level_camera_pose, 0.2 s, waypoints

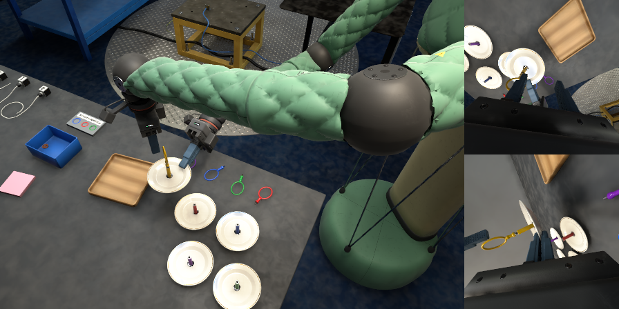R -133 770 595, -49 36 -80, 26 93 25, 3. L -205 667 596, 0 100 0, -37 0 93, 56. Camera 887, 0 77 63, 100 0 0
R467693399451536420526593525003 L449667399500600500463500593056

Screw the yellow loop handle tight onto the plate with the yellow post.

R467692399451535420526593525000 L450667400
